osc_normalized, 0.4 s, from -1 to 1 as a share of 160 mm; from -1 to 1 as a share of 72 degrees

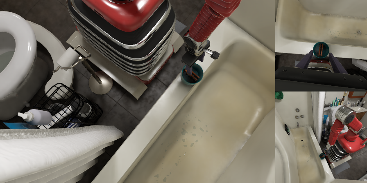R 446 4 585, 26 -1 -97, -5 -100 0, 70. Camera 412 -389 1749, -8 11 -99, 78 63 0

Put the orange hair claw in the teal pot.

[-0.007, -0.004, 0.027, 0.000, 0.000, 0.000, -0.18]
